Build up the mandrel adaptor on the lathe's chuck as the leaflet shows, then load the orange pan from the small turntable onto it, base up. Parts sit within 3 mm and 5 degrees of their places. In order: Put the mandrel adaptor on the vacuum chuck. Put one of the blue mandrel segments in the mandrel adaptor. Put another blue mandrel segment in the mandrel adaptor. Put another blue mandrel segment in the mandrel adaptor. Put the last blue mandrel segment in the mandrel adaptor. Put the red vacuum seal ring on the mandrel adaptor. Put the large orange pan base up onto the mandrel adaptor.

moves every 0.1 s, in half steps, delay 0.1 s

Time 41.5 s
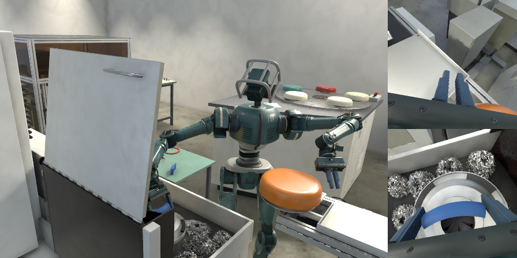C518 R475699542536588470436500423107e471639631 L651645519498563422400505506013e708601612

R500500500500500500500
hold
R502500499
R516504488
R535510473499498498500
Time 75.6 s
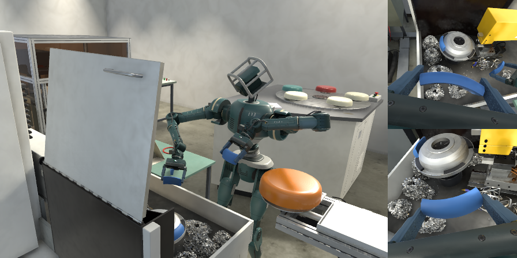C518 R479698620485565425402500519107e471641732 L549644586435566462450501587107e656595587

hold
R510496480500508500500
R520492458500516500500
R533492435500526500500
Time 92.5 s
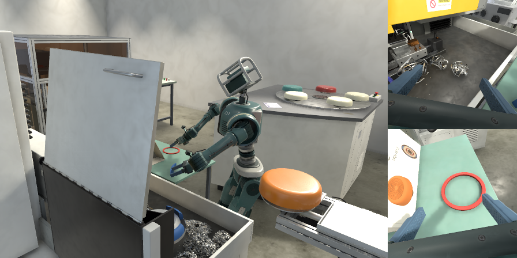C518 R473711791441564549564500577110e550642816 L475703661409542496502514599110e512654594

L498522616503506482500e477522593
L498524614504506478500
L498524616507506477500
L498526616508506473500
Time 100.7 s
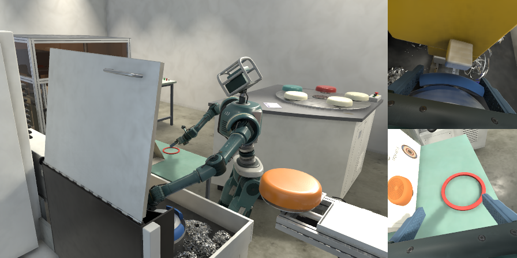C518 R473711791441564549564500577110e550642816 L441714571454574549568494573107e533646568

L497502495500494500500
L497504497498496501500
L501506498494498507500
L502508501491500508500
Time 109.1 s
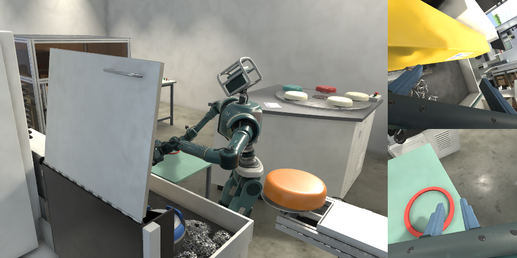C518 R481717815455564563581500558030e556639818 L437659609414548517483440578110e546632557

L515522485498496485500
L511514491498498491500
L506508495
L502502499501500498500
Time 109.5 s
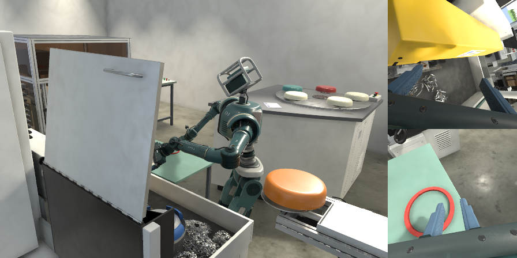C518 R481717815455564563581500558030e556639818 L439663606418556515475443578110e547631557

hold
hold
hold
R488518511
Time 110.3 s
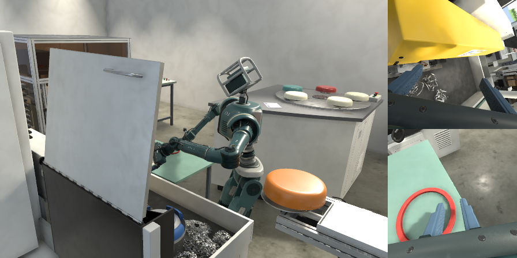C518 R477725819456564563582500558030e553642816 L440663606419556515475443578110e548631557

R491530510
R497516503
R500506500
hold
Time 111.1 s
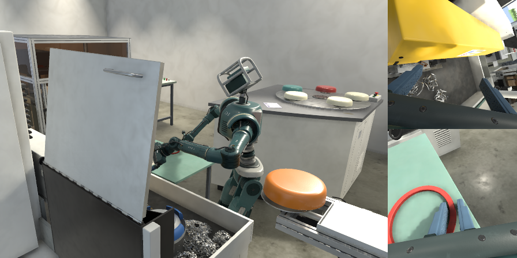C518 R475731821456565562581500558015e550646814 L440663606419556515475443578110e548631557

hold
hold
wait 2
R500474500 L510490509494504500500
R500446500 L519480520490508499500
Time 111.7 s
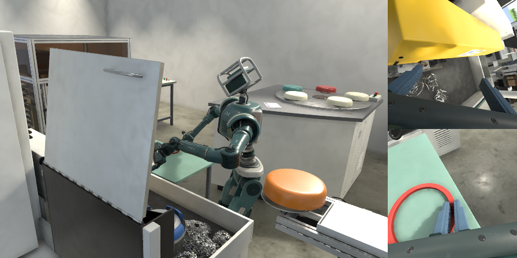C518 R475731821456565562581500558009e550646814 L440663606419556515475443578110e548631557

R500420500 L528472527485510500500
R497406497 L529474529483512501500
R490398485500498500500 L526480526484512499500
R481398472500494500500 L519484520488508499500
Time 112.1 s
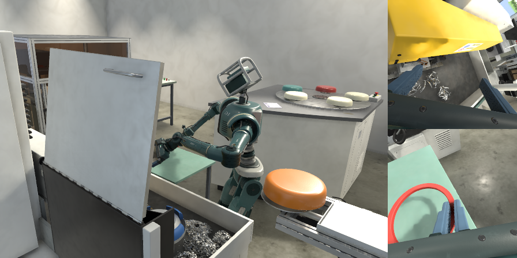C518 R475719821456565562581500558009e554639818 L444659610419557515480450584110e548629556

R474402459498490499500 L509490511
R468406451498490499500 L503498505498502499500
R466406444498488501500
R464406444498488501500
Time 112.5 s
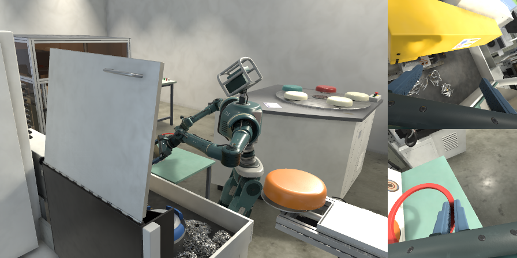C518 R470695813452565559578500563009e556633819 L447656614420559515484456588110e548629556

R466408446498488501500
R466410444498486501500
R467408442498486501500e469488493
R465408442499486502500
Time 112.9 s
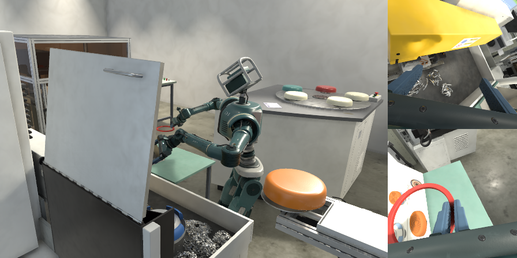C518 R464678803447566554573502569009e552632818 L447656614420559515484456588110e548629556

R464408444499486502500
R464410444500486500500
R468414447502486501500
R471418450504488501500
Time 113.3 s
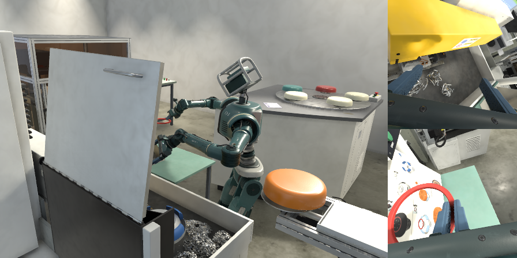C518 R456656790441566547564502577009e543630815 L447656614420559515484456588110e548629556

R476434460504490499500
R483454474504494499500
R491476487502496501500
hold
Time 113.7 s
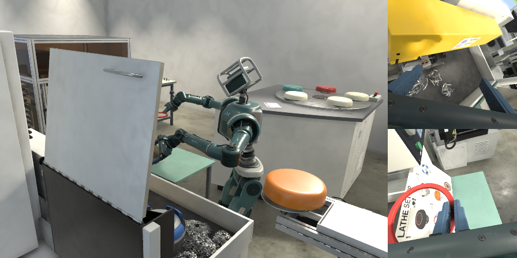C518 R451642781438565544558500581009e533628811 L447656614420559515484456588110e548629556

hold
R500500500
hold
B500500505
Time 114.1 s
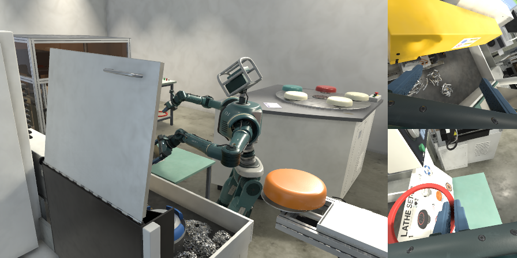C518 R450641781438565544558500582009e533627811 L447656614420559515484456588110e548629556

B500500515
B500500526
B500500537
B500500547
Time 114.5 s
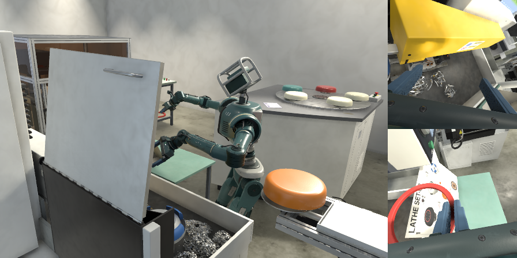C518 R446641774435565541553500585009e528627808 L451656607420559510479456587110e553629555

B500500556
B500501563
B500501570
B499501576
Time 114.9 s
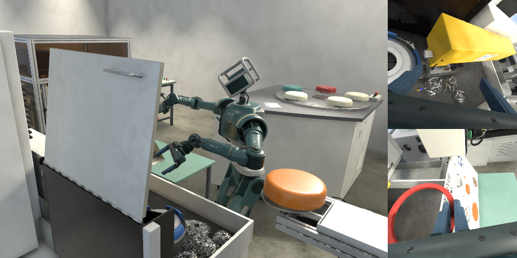C518 R433641749430565529538500592009e510627798 L467656585419559497465456583110e574629551

B499500580
B499500582
B500500582
B500500582
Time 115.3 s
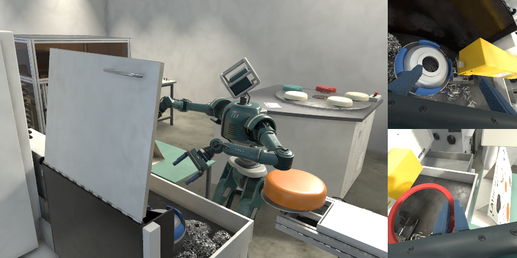C518 R423641711425565512516500599009e487627778 L494656560422559478447456572110e605629552

B500500578
B500501574
B500501570
B500500563
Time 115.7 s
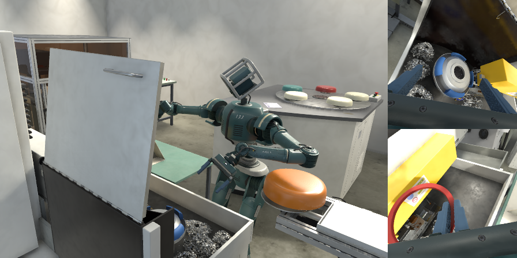C518 R422641678424565497496500600009e468627752 L521656544428559463433456560110e636629560

B499500554
B499500546
B500500536
B500500525
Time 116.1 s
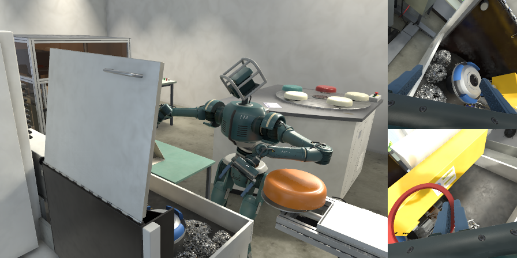C518 R426641649426565483478500597009e459627732 L548656535436559451424456547110e657629571

B500500514
hold
hold
hold
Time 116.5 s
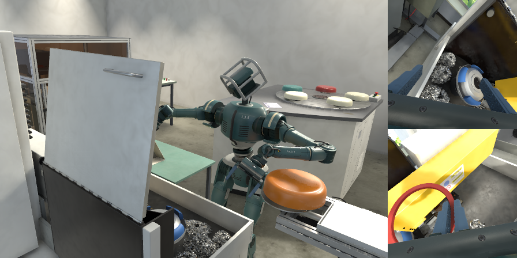C518 R427641643426565480474500597009e457627725 L553656534438559448422456544110e662629574

hold
hold
R510512480502498501500
R522524459505496504500
R537528431508490507500
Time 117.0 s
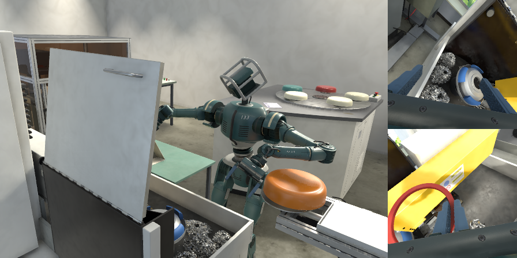C518 R428642642426565480474499596009e457628724 L553656534438559448422456544110e662629574

R546524413509482511500
R553520403507476512500
R558516400507474512500
R564514402505474512500
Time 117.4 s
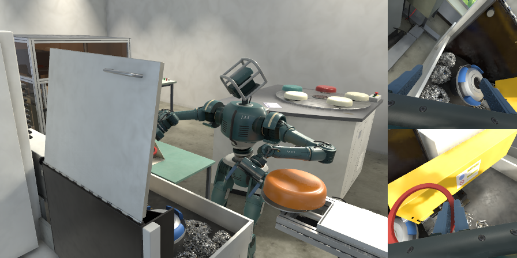C518 R437647625424561476463491593009e457631709 L553656534438559448422456544110e662629574

R568512403505472512500
R569514405503472511500
R571514406503472511500
R572516409504472509500
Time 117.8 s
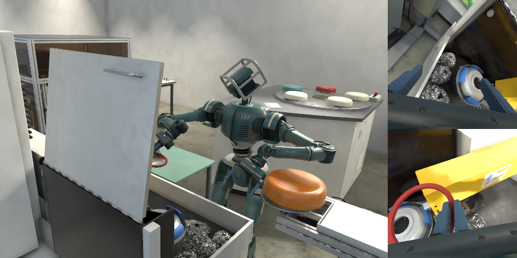C518 R451650605425556463447484583009e460633692 L553656534438559448422456544110e662629574

R574516409502470509500
R574520411502470509500
R571528412502472509500
R569536414501474504500
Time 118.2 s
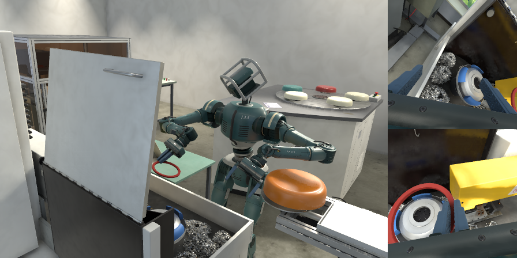C518 R466654586431551449432478570009e466634678 L553656534438559448422456544110e662629574

R562546416501474502500
R544562419501478498500
R524578426502482492500
R496592441502488486500
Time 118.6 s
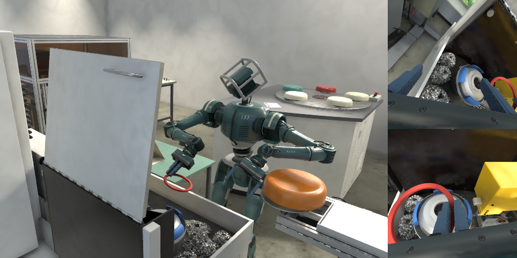C518 R479663568439550439422476557009e474638667 L553656534438559448422456544110e662629574

R469594458499496481500
R443594479498504479500
R430588496498510479500
R420580510496514478500
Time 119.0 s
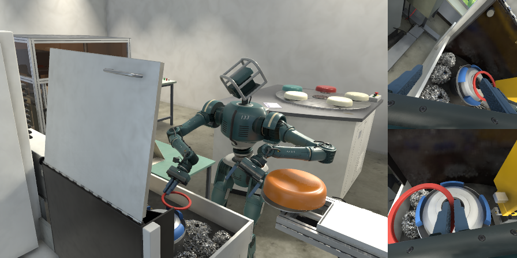C518 R475682558448557437417485554009e479646664 L553656534438559448422456544110e662629574

R420566518495516480500
R434550520496514484500
R454532516497510489500
R474516509
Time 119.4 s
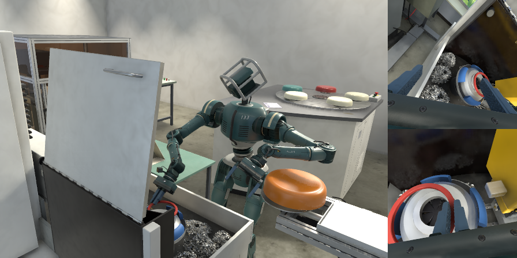C518 R461696560450563440421496561009e478651667 L553656534438559448422456544110e662629574

R491506504
hold
hold
R498514491
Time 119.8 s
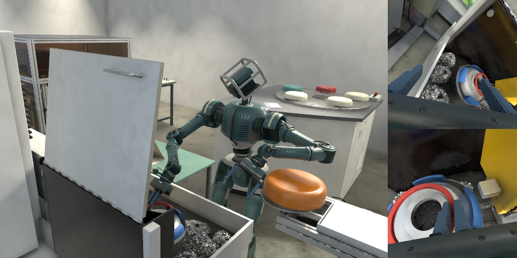C518 R456699561451564441423500564009e478652668 L553656534438559448422456544110e662629574

R495528482502498501500
R494532484
R497528489501500502500
R499522496
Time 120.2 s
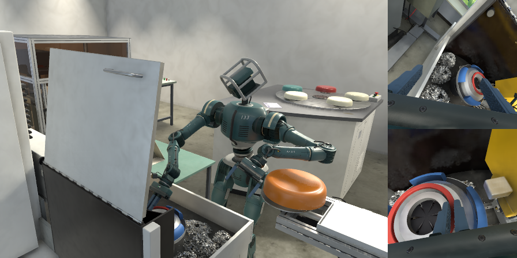C518 R455703558451564441422499563009e481653665 L553656534438559448422456544110e662629574

R501516498
R500508500
R500502500500500500515
R500502500
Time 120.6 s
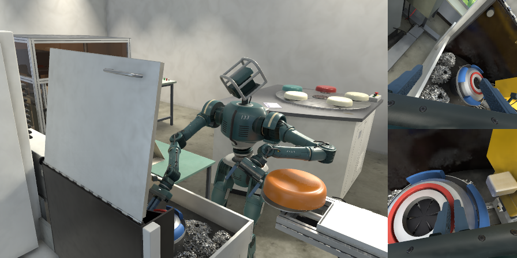C518 R455707558450564442423498564009e483654663 L553656534438559448422456544110e662629574

hold
hold
hold
hold
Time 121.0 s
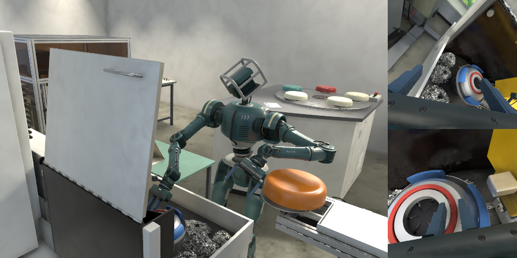C518 R456707557450564441423498563024e483654663 L553656534438559448422456544110e662629574

hold
R503480505 L504484499501502498500
R511458514 L511464497499504496500
R525438530 L518442495497506495500
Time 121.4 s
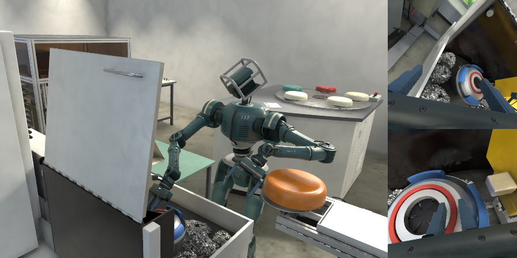C518 R456704558450564442423498563024e483654664 L554654534438560449422457545110e662628574

R537438550e450480550 L523432494496508493500
R531440567497498497500e443480567 L525432493496508491500
R518446582496496493500 L523438492498508491500
R505454591495496490500 L518452495500508494500
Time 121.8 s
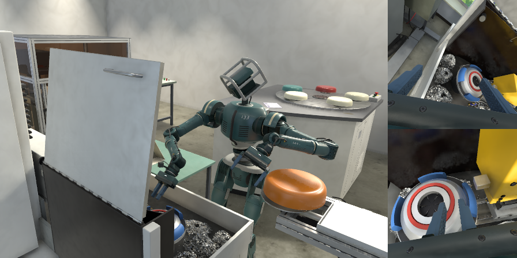C518 R462693568451564440422499563024e473650674 L558642532438561450422462550110e664625575

R502462594494494492500 L512464495499506496500
R501468590492494491500 L507482498499502498500
R501474584494496492500 L502494499
R501480567496498493500
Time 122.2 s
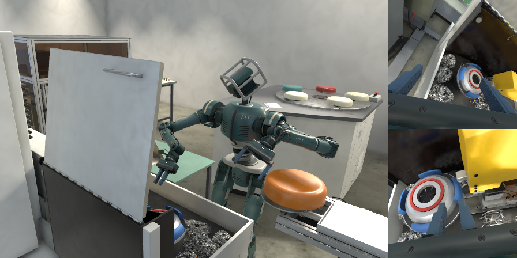C518 R463683589458563435420508559024e463647694 L561634532439563453423465553110e664623575

R501484546497498495500
R499490525
hold
R500500500
